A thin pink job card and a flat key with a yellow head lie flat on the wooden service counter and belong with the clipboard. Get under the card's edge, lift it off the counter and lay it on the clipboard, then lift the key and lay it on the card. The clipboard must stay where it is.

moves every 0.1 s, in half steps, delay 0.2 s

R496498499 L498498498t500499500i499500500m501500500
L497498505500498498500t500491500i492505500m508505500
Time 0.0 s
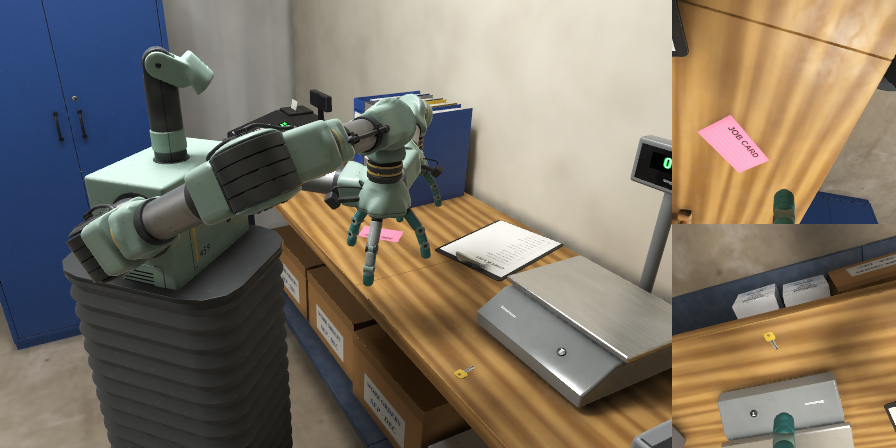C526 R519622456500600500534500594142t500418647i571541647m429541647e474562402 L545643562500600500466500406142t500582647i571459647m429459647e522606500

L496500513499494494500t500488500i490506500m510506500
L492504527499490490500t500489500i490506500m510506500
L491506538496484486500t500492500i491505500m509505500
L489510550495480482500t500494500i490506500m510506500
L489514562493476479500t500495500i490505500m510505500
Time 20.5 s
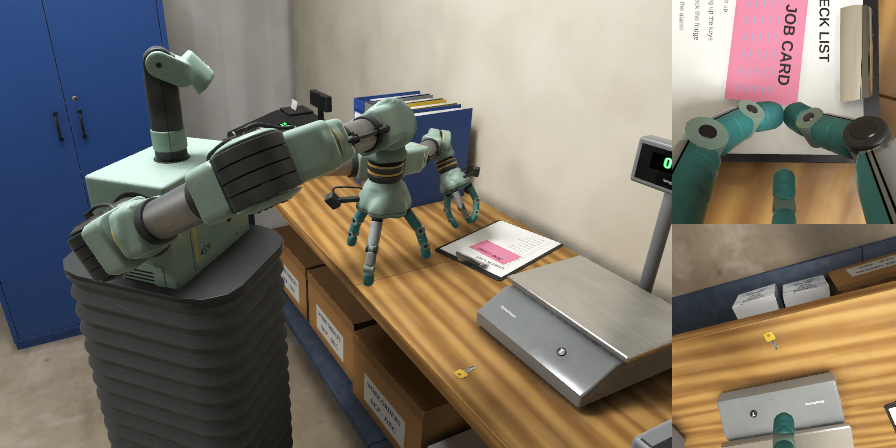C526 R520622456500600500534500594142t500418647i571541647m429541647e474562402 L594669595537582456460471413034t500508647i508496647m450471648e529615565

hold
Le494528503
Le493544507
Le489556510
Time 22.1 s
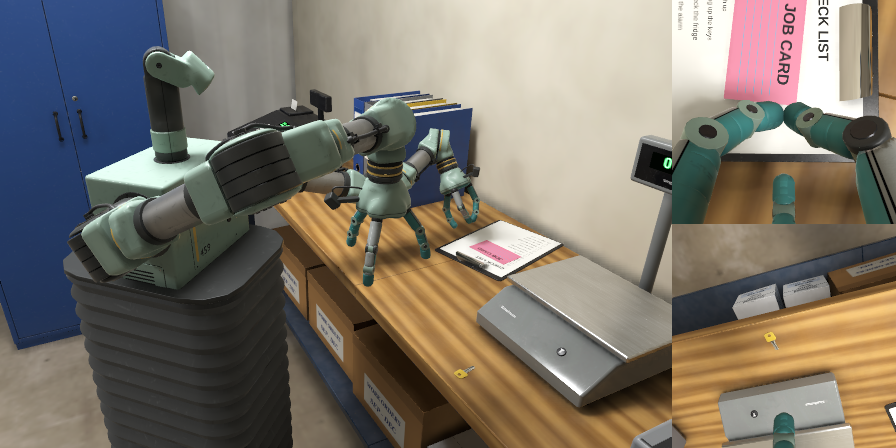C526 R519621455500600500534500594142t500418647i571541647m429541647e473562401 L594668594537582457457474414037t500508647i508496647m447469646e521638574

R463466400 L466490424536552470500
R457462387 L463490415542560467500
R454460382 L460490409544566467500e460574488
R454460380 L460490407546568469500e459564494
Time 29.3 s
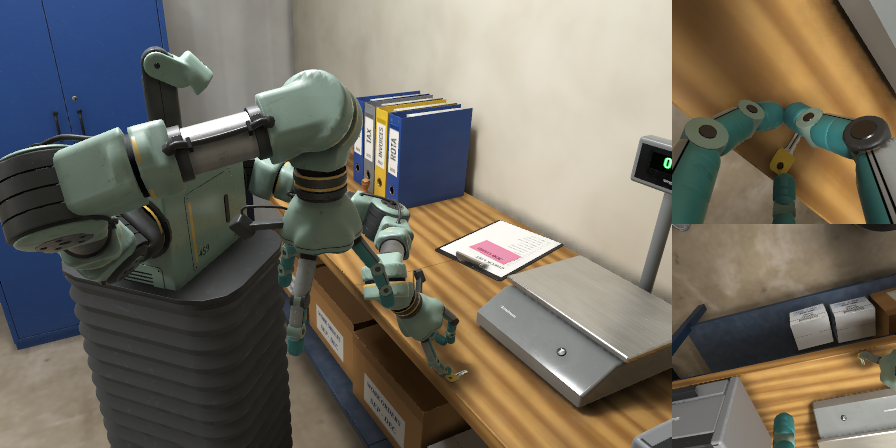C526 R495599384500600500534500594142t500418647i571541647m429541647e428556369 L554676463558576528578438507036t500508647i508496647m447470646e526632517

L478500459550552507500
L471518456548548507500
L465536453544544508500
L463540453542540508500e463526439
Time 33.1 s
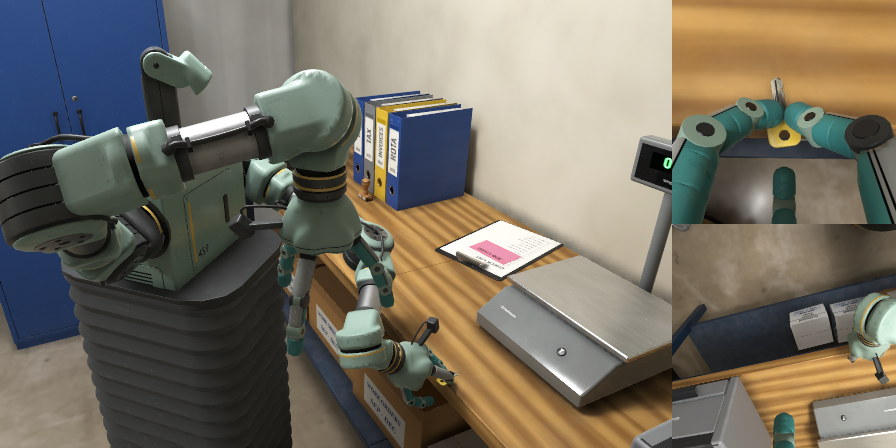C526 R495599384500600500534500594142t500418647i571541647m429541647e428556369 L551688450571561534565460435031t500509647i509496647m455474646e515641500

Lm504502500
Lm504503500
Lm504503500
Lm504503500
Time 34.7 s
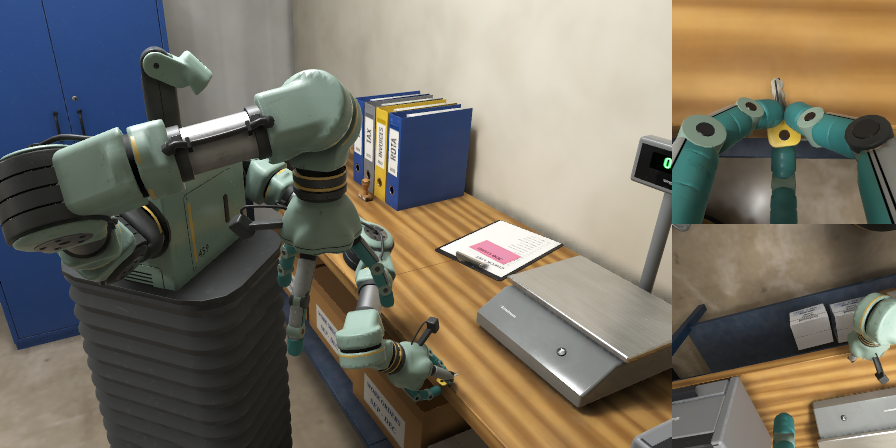C526 R495599384500600500534500594142t500418647i571541647m429541647e428556369 L551688450571561534565460435014t500509647i509496647m477487647e515641500

Lm505503500
Lm505503500
Lm505503500
Lm505503500
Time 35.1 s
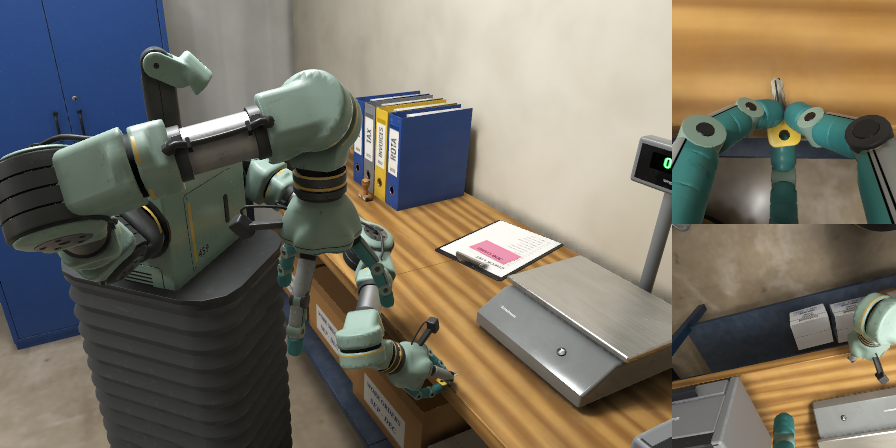C526 R495599384500600500534500594142t500418647i571541647m429541647e428556369 L551688450571561534565460435010t500509647i509496647m483490647e515641500

Lm505503500
L497500505t500499500i497500499m503502499
Lt500495498i492503496m507504496
Lt500494497i491503496m507504495
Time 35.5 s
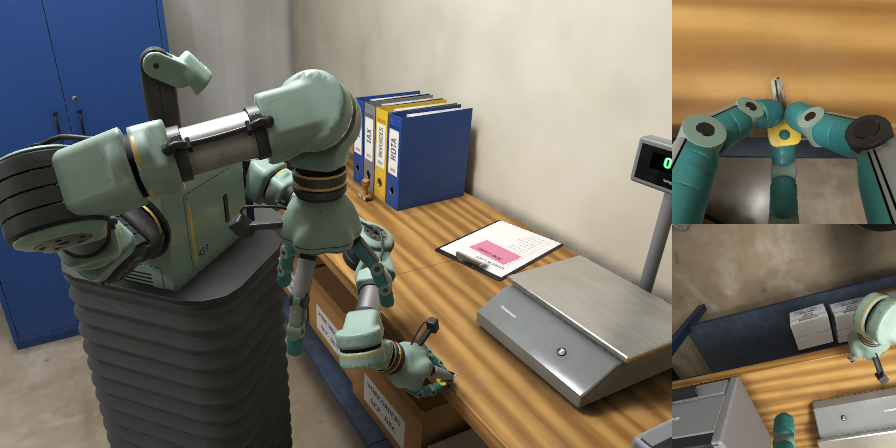C526 R495599384500600500534500594142t500418647i571541647m429541647e428556369 L551688450571561534565460435007t500509647i509497647m487492648e515641500

L499500504i492503496m507504496
Lt500493497i491504495m507504496
Lt500493496i490504494m509505495
Lt500492496i489505494
Lt500491495i488506493m511506494
Li487506492m511507493
L499498504
L501484506
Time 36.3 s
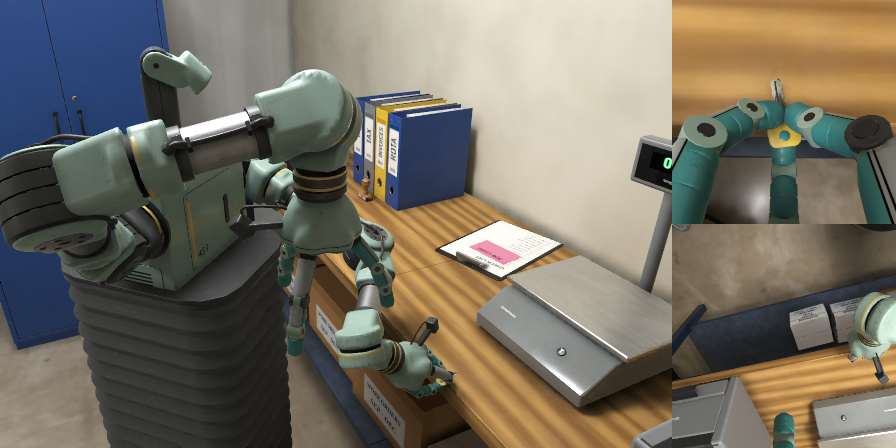C526 R495599384500600500534500594142t500418647i571541647m429541647e428556369 L551688450571561534565460435004t500509646i508497646m489493646e515641500

L503466510
L507442521500502502500
L512422537500504502500
L511408561499506504500t500494497i491505495m507503497
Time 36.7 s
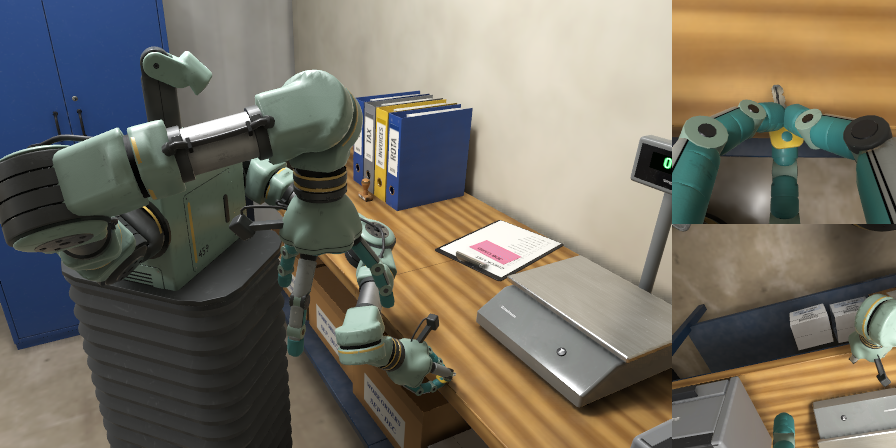C526 R495599384500600500534500594142t500418647i571541647m429541647e428556369 L552684451571561534565461435000t500507645i506497645m490495645e517637501

L510402581499508506500t500495498i492504496m506502498
L513404601499510508500t500494497i491505495m507504497
L515414611501514510500t500493496i490506493m508505495
L518430623501516510500i489506493m509506495
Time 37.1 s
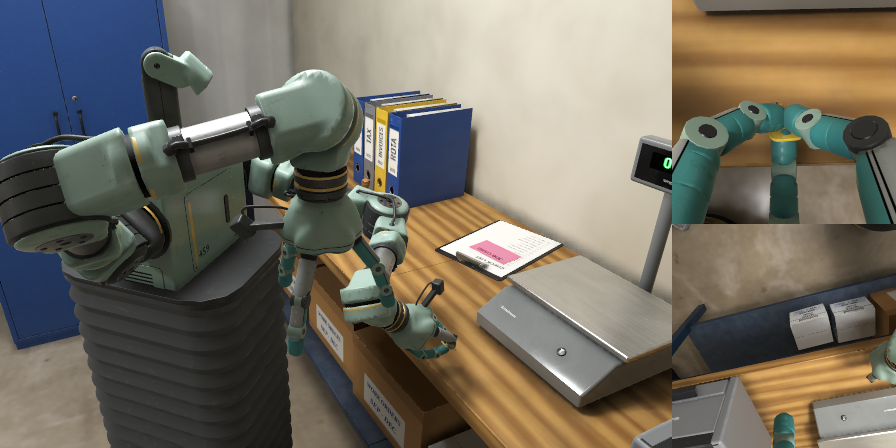C526 R495599384500600500534500594142t500418647i571541647m429541647e428556369 L553671461571563531563462433001t500507646i506497646m491494645e524627509

L521444628501518510500t500492496
L524458634500518510500m509505495e516492659
L526464636500520512500
L533472637500520512500t500495498i492504496m505503497
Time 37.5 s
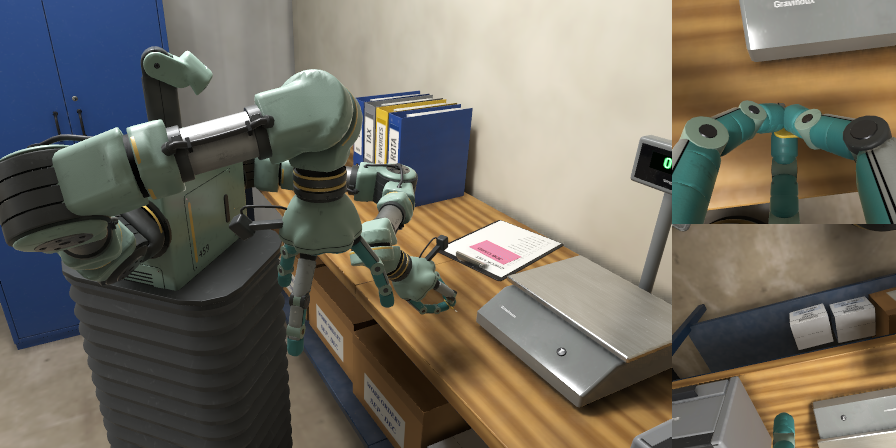C526 R495599384500600500534500594142t500418647i571541647m429541647e428556369 L557660480570567524558466426000t500507645i506497645m491495645e531618531

L538478634500522510500
L546484633499522508500e454566654
L554488629499522508500t500495497e440588640
L559492623499522508500e432602613
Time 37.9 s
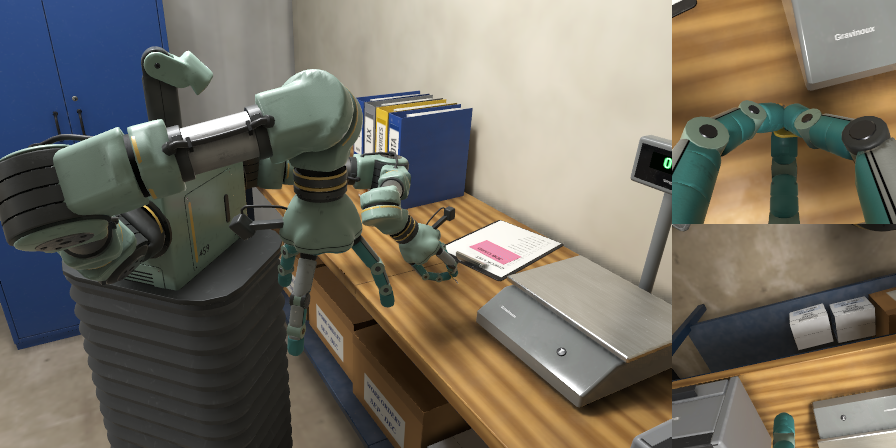C526 R495599385500600500534500594142t500418647i571541647m429541647e428556368 L562656502568572515551469420000t500507646i506497646m491495645e530620560

L562496614501522506500e429612581
L563498608501522504500m506503497e432616547
L564502606501520504500t500494497i491505494m507504496e438614517
L569504607499520504500t500492496i489506493m509505495e446608492
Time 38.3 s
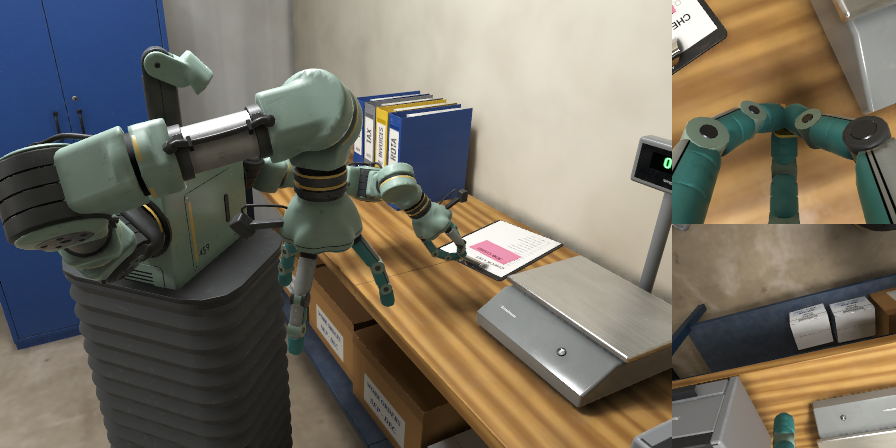C526 R495599385500600500534500594142t500418647i571541647m429541647e428556368 L573655524565576504540471413000t500507646i506497646m491495645e516640582

L573506610499522504500e457596470
L578508616498522502500e471578454
L578510618498524502500e490554445
L578510618498524502500e507530440
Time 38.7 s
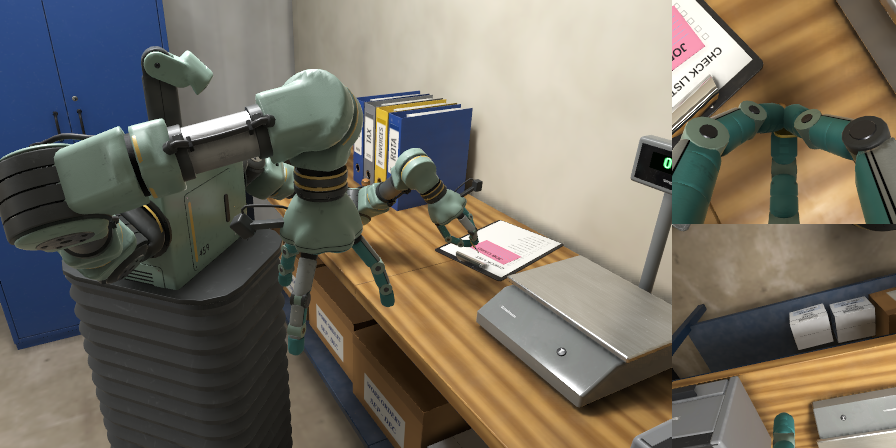C526 R495599385500600500534500594142t500418647i571541647m429541647e428556369 L585657542562578495529471409000t500507646i506497646m491495645e508656580

L578510616498524502500e524502444
L577512610498524500500e535480450
L574516604498522500500e543462461
L566528591498518498500e541458465
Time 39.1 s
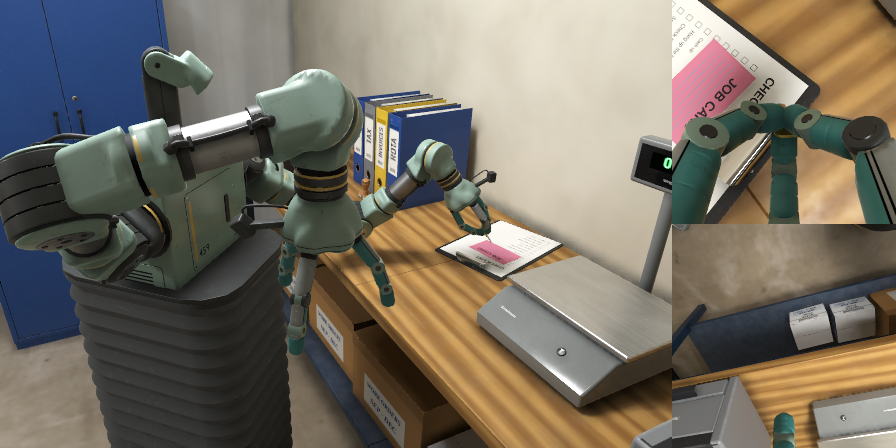C526 R495599385500600500534500594142t500418647i571541647m429541647e428556368 L599659562559579485517470406000t500507646i506497646m491495645e511659572

L556540577500514498500e539462464
L545552558e532470459
L535560545e528476455
L527560530e524480458
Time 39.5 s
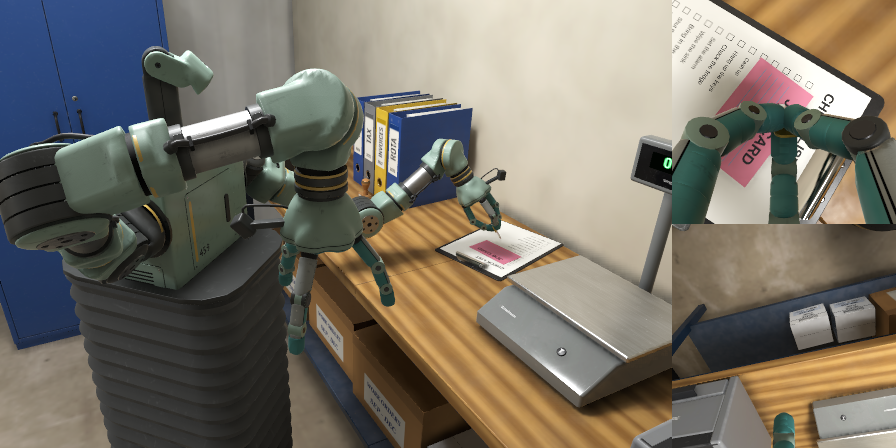C526 R495599385500600500534500594142t500418647i571541647m429541647e428556368 L609667576558579479508469405000t500507646i506497646m491495645e516653567

L517554520e519484463
L509540509e514490470
L505520503i489506493e509492480
Lt500495497i492504495m505503497e507494491
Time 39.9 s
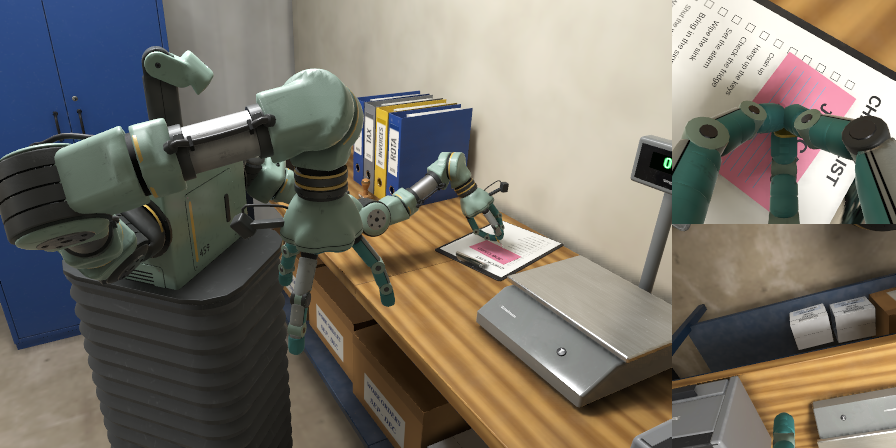C526 R495599385500600500534500594142t500418647i571541647m429541647e428556368 L612677581558579479507469405000t500507646i506497646m491495645e519651561

L498498500500500500500
hold
hold
Li492504496
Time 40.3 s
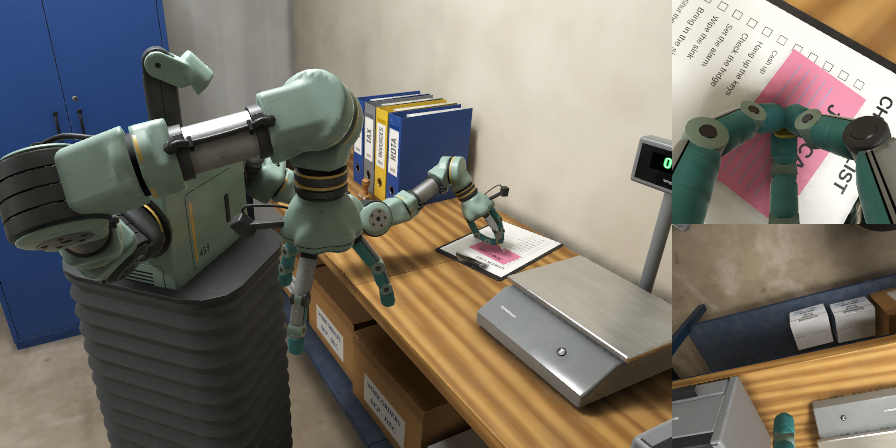C526 R495599385500600500534500594142t500418647i571541647m429541647e428556368 L613678581558579479508469405000t500507646i506497646m491495645e520651560

L498494498t500498498i496502497m504502498
Lt500504500i503498499m499499500e506492489
Lt500509501i508495500m495497501
Lt500509501i508495501
L496496501t500506501
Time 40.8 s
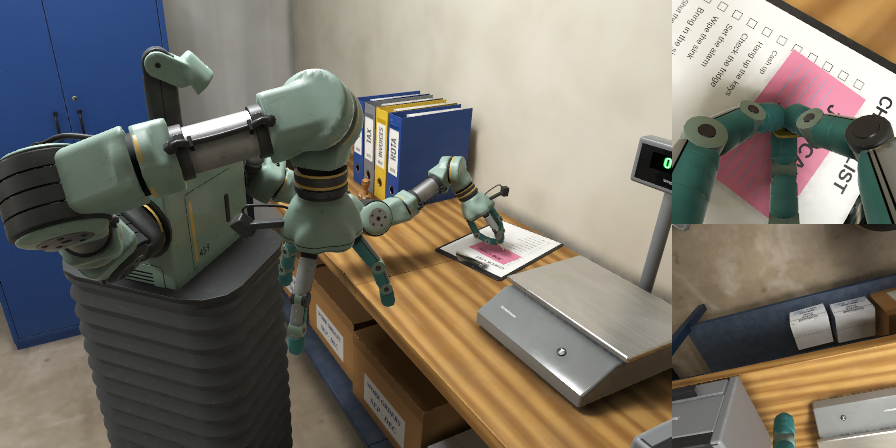C526 R495599385500600500534500594142t500418647i571541647m429541647e428556368 L613678581558579479508469405002t500508645i507497645m490494645e520651560

Lm498499501
hold
Le505492491
L494504501
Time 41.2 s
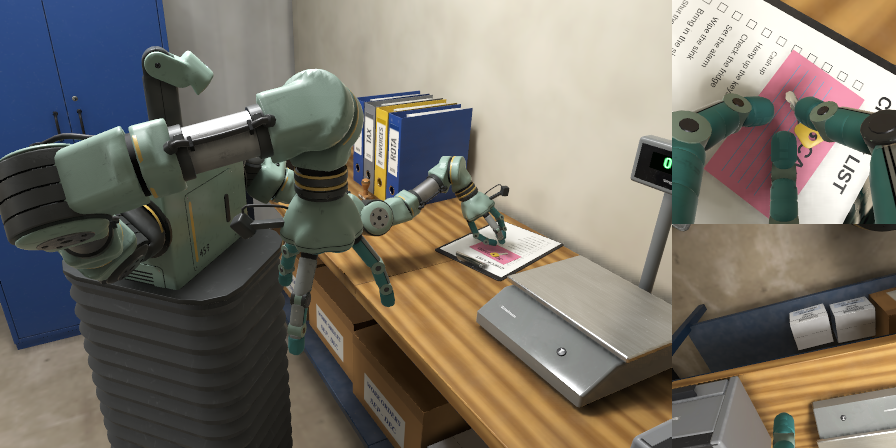C526 R495599385500600500534500594142t500418647i571541647m429541647e428556369 L613678581558579479508469405017t500517647i515492646m486492646e520650559

L490512501e504500483
L484520504e498510484
L479520505e496514484
L469514509e490520489
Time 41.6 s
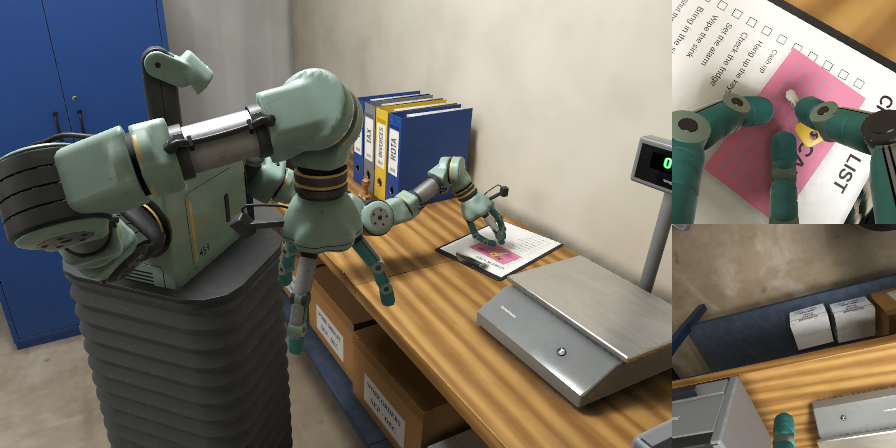C526 R495599385500600500534500594142t500418647i571541647m429541647e428556368 L612680582558579479507469405018t500517647i515492646m485491647e520651557

L461504512e485526496
L456494517
L452486517500500498500
L458460516499500494500
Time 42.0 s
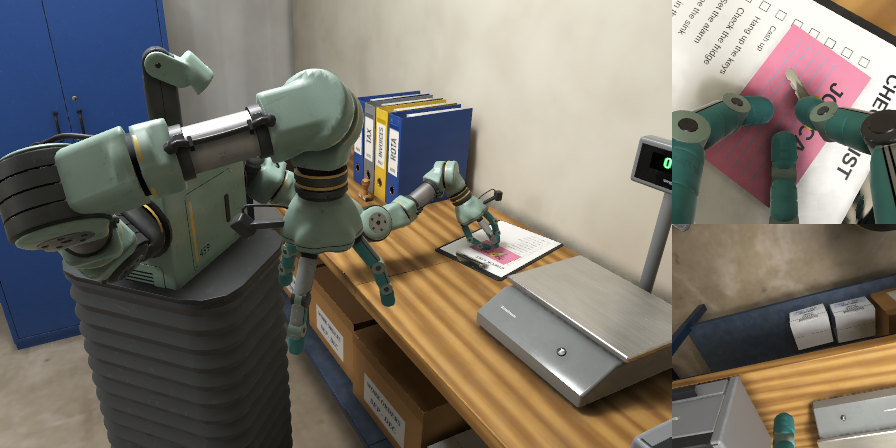C526 R495599385500600500534500594142t500418647i571541647m429541647e428556369 L608682583558579479507469405018t500517647i515492646m485491647e519654556

L464434514496500488500
L471412510494500485500
L475404508493502483500
L481416505494502485500
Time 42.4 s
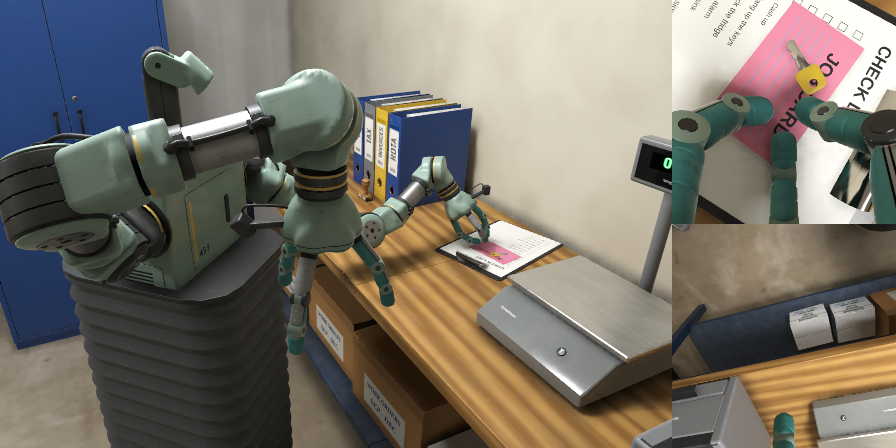C526 R495599385500600500534500594142t500418647i571541647m429541647e428556369 L602677585560577479507468405018t500517647i515492646m485491647e515659558

L484434502494502489500
L490458501
hold
L496490501500500498500
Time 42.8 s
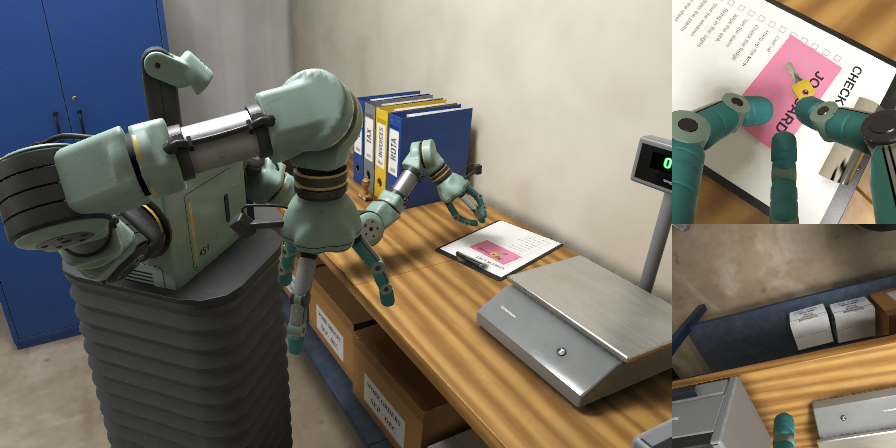C526 R495599385500600500534500594142t500418647i571541647m429541647e428556369 L599663586567570476503465406018t500517647i515492646m485491647e515659561

hold
hold
hold
hold
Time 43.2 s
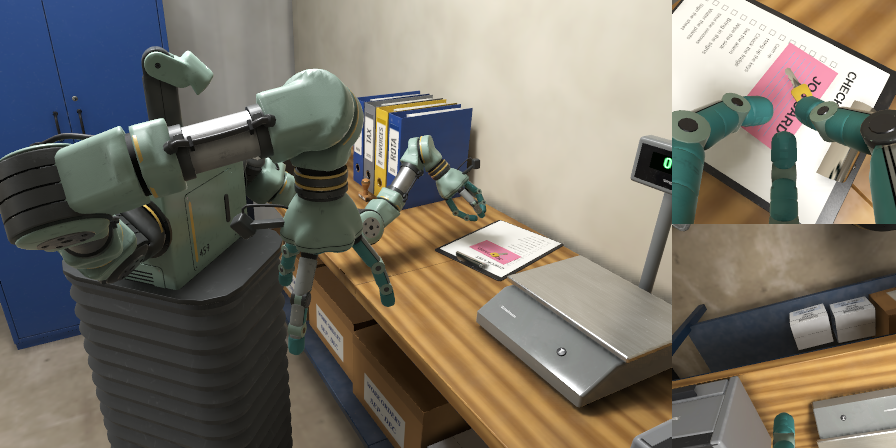C526 R495599385500600500534500594142t500418647i571541647m429541647e428556369 L598661587568569475503464407018t500517647i515492646m485491647e515658562

hold
L497498496
hold
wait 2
L496496501
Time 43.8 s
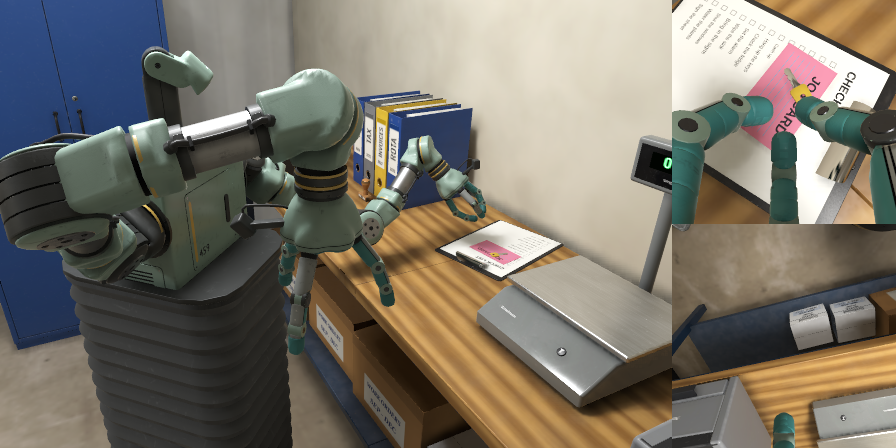C526 R495599385500600500534500594142t500418647i571541647m429541647e428556369 L598661586568569475503464407018t500517647i515492646m485491647e515658562

hold
hold
hold
hold
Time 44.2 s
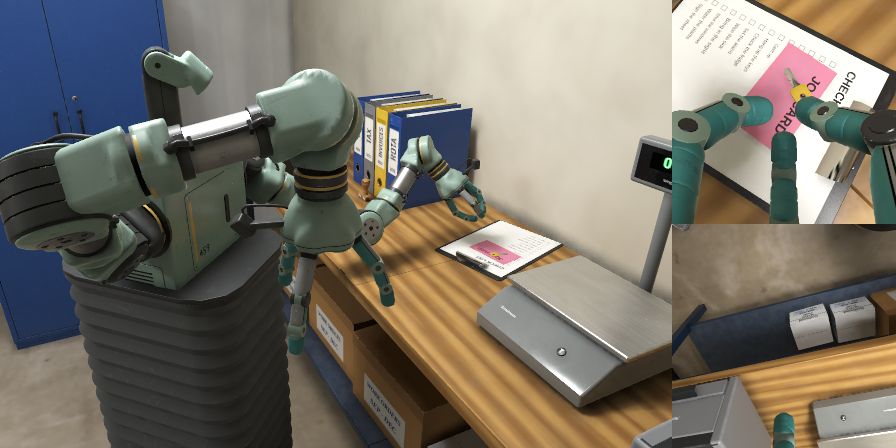C526 R495599385500600500534500594142t500418647i571541647m429541647e428556369 L598661586568569475503464407018t500517647i515492646m485491647e514659562

hold
hold
hold
hold
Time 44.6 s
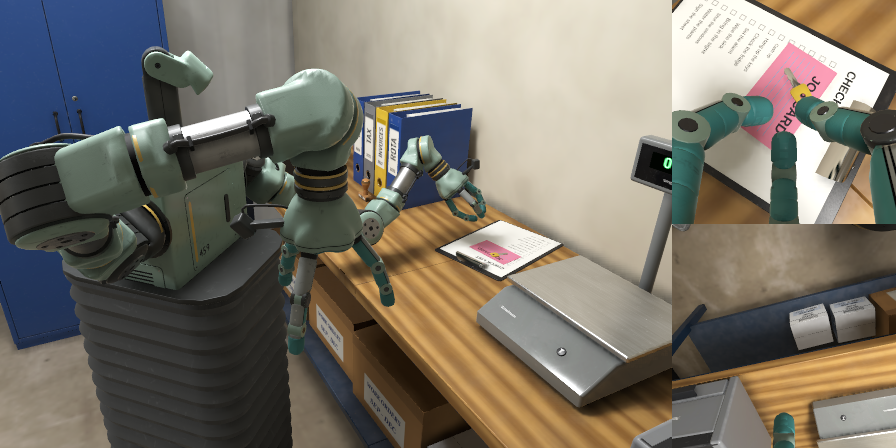C526 R495599385500600500534500594142t500418647i571541647m429541647e428556369 L598661586568569475503464407018t500517647i515492646m485491647e514659562

done
